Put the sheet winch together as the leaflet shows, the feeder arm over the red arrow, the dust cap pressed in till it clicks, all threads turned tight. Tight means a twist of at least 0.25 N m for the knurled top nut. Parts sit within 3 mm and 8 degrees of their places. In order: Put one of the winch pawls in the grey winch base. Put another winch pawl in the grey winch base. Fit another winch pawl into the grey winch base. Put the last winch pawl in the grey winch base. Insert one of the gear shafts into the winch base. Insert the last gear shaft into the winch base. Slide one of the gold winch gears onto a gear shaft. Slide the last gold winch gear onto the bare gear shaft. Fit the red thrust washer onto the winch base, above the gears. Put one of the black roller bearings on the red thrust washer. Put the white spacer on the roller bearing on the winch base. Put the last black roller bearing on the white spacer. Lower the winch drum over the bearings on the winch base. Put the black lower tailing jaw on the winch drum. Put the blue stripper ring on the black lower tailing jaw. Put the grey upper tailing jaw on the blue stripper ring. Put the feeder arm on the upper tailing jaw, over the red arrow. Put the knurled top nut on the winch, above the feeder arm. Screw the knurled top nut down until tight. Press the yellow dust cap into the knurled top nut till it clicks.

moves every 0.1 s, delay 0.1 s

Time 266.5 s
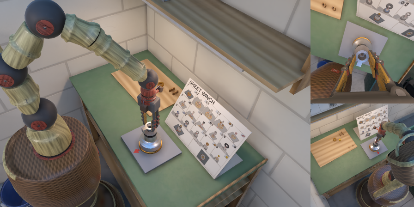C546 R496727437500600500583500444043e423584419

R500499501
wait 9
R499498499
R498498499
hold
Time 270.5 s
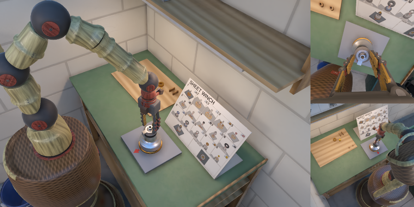C546 R496729439500600500583500445054e425585421

R507504554500476500500
R508508556500475500500
R507509556501475500500
R507509555501475500500
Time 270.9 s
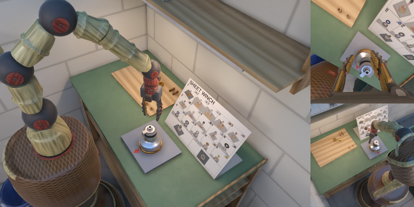C546 R499730459500600499596500471057e430588429

R507509555501475500500
R507509555501474500500
R507509555502474500500
R507509555502475500500
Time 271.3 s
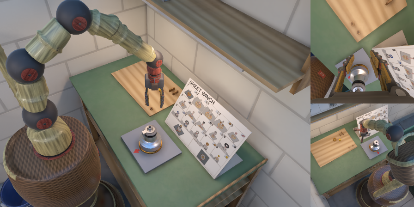C546 R502735482500600498600500508057e437594441

R507509554501475500500
R507509554501475500500
R507509555502475499500
R507510554502475499500
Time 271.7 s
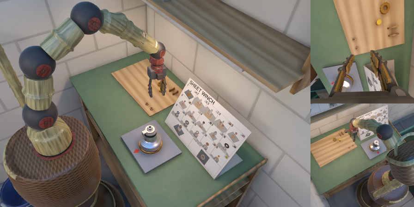C546 R505739506500600499590501543057e443602455

R507509554501475500500
R507509554501475500500
R508509555501475500500
R507510554502475499500
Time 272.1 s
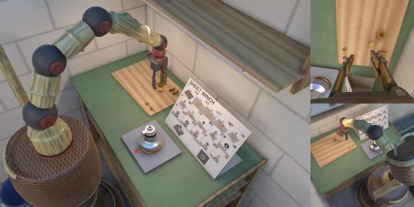C546 R508743529500600499569501573057e447613469

R507513552502476499500
R506517546501479499500
R504522528501486500500
R501523510
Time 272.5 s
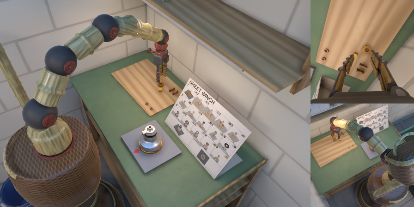C546 R512751554500600499538501593057e452632484

R500514499
hold
hold
hold
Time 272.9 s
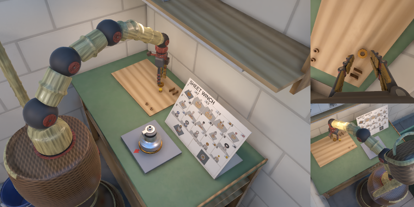C546 R512756554500600500535500593057e452633484

hold
hold
R500498499
hold
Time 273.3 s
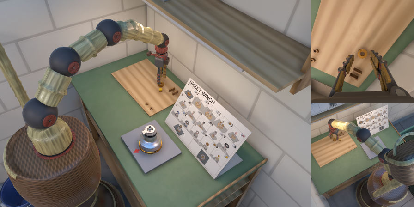C546 R512756555500600500536500593057e452634484

R500498498
hold
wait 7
R499497499
hold
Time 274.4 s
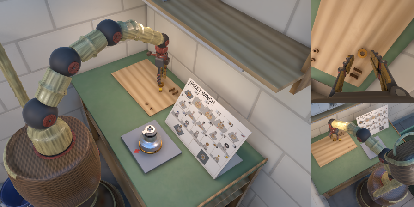C546 R512756554500600500536500593057e453634484

hold
hold
R499508499
R499518499
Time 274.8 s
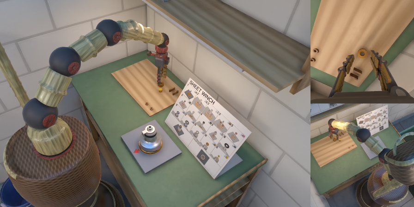C546 R512757555500600500536500593057e453634485

R499521499
R500515499
R499507498
R499501498
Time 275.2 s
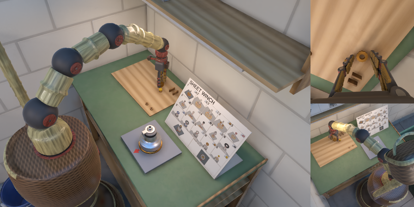C546 R512765555500600500536500593057e454639486

hold
R499498499500500500470
hold
hold
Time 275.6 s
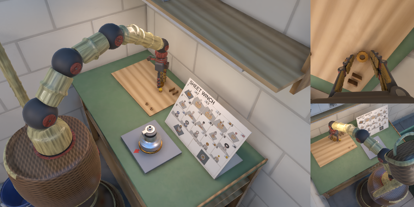C546 R512765555500600500536500593057e454639486

hold
hold
hold
hold
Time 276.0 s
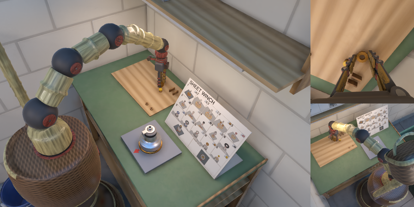C546 R512765555500600500536500593040e454639486

hold
hold
hold
hold
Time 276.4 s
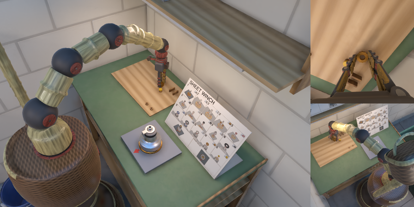C546 R512765555500600500536500593039e454639486

hold
R499487497500499500500
R499476494500496500500
R498469481500484499500
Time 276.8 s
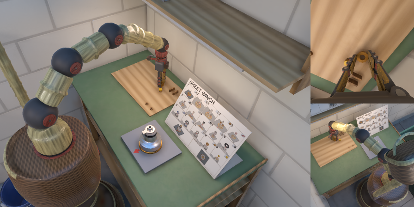C546 R512761554500600500533500594039e453635485

R495472465499472500500
R493476456498464501500
R494480453497461501500
R494483453497461501500
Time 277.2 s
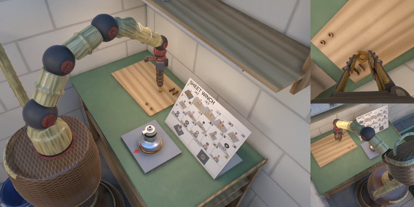C546 R509751538500600499486501599039e450621475

R494483453497461501500
R494482453497460502500
R493483453497460502500
R494483453497460502500
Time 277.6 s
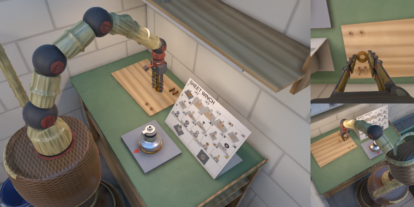C546 R507745518500600496434503575039e446610464

R494483452497460502500
R494482452497460503500
R494483452497460503500
R494483453498460503500
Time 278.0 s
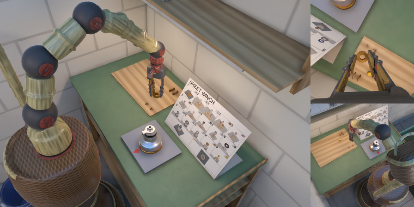C546 R504738499500600493403502525039e442600453

R494483453498461503500
R494483453497461503500
R494483452497460504500
R494483452497460504500
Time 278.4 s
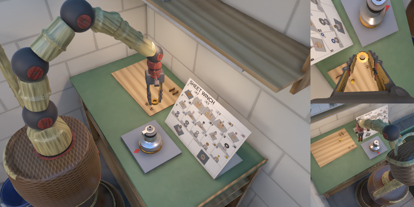C546 R501732479500600491405497468039e436592442

R494483452497460504500
R494483452497460505500
R494482453497461505500
R494482453497461505500
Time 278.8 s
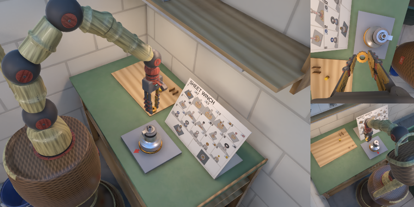C546 R499725460500599488439491422039e430586431

R494484453497461505500
R494490455497462505500
R495498459498467505500
R497508474498479503500
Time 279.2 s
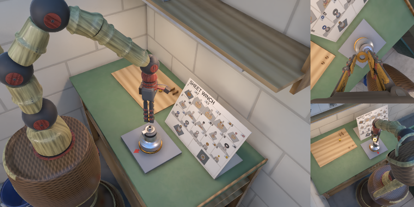C546 R496721443500599486483486402039e425582425

R499515490
R500512499
R500503500500500500500
hold
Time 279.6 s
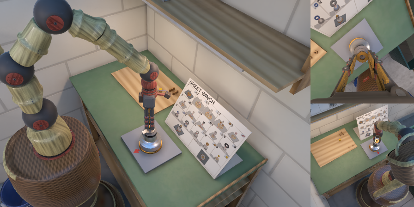C546 R496727439500599484495484401039e427584424

hold
hold
hold
hold
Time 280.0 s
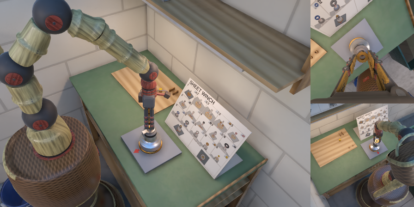C546 R496726439500599485496485401039e427583424

hold
hold
hold
R500500500
R501502500
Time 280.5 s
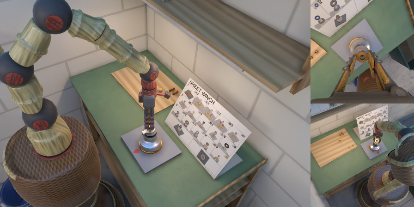C546 R496726439500599485495485401039e426583424

R501503500
R501502499
hold
R499499497
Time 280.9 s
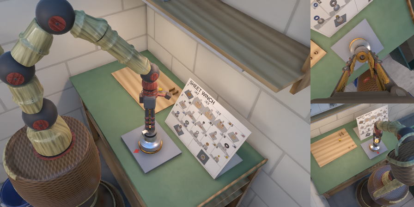C546 R497728439500599485496485401039e428584425

hold
R499499497
R499500498503500500500
R499500497506500500500
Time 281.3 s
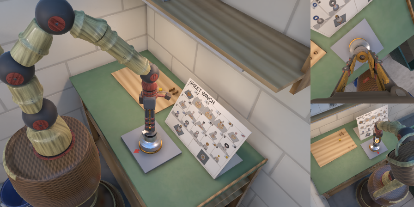C546 R496728439500599486495486401039e428584424

R499500496510500500500
R499500497512500499500
R500502498508500499500
R500503499
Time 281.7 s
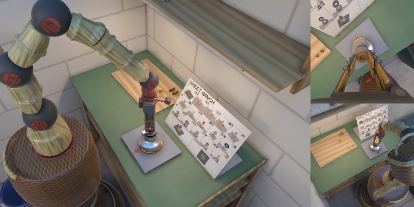C546 R496729438500600501495501400039e427583420

R500503500
hold
hold
R500500499500522500500
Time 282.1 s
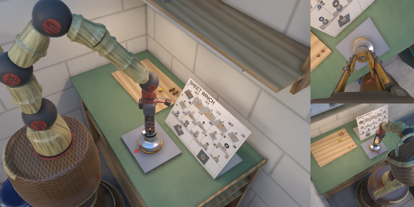C546 R496730438500600500495500400039e427584420

R500499498500545500500
R500499498500556500500
R499499498500557500500
R499499498500556500500
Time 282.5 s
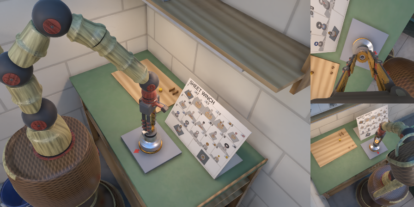C546 R496730438500600500438500421039e427584420

R499499499500556500500
R499499499501556500500
R499499499501556500500
R499499499500556500500
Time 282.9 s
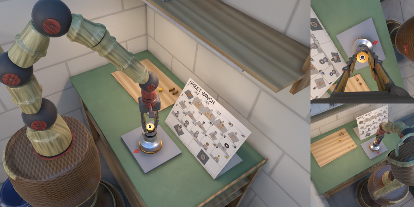C546 R496730437500600500400500492039e427584420

R499499499500556500500
R499499499501556500500
R499499499501556500500
R500499499500556500500
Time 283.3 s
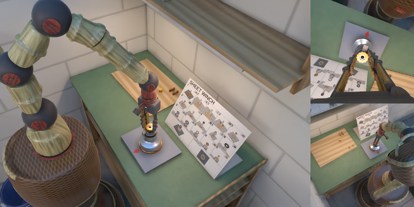C546 R496730437500600500426500567038e427584420

R500499499500556500500
R500499499501556500500
R500499499501556500500
R500499500501556500500
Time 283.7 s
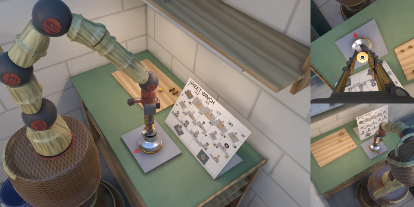C546 R496730438500600499498501600038e427584420

R500499499501556500500
R500499499501556500500
R500499499501556499500e500503500
R500499499501556499500
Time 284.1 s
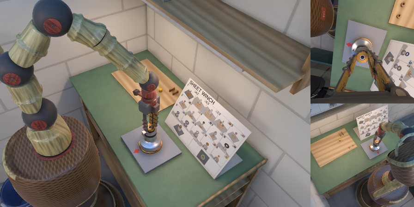C546 R496730438499600500579501562038e427584420

R500499499501556499500
R500499499501556499500
R500499499501556499500
R500499499500556499500
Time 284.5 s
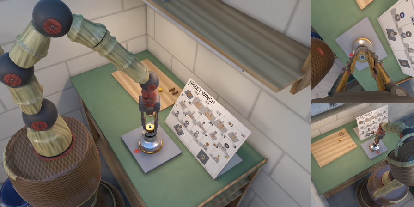C546 R496730438499600500599501484038e427584420

R500499499500555499500
R500499498500555500500
R500499498500552500500
R500499498500533499500
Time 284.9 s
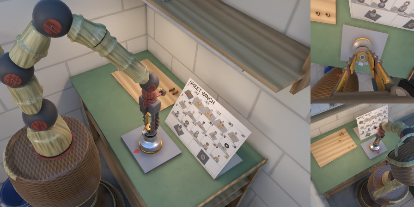C546 R496730438500600500558501419038e427584420

R500499499500513500500
hold
hold
R500499499500499500510
R500499499500499500509
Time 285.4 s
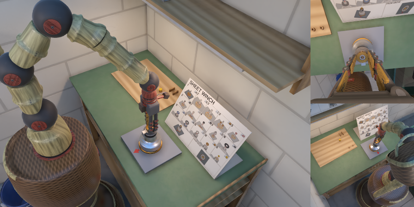C546 R496730438500600500548501412038e428584420

hold
hold
R499499499
hold
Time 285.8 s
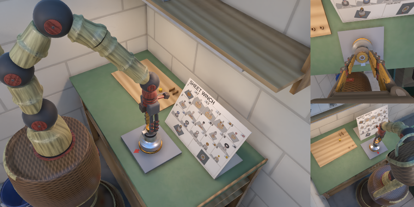C546 R497731438500600500549501413048e428584420

R498498499500497499500
R498498499500477499500
R498499499499455500500
R499499499499444500500
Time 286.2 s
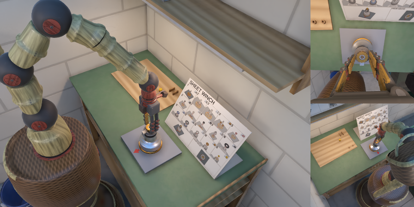C546 R496730438500600500567500426048e427584420

R500499499500442500500
R499498499500442500500
R499498499500442500500
R499498499500442500500
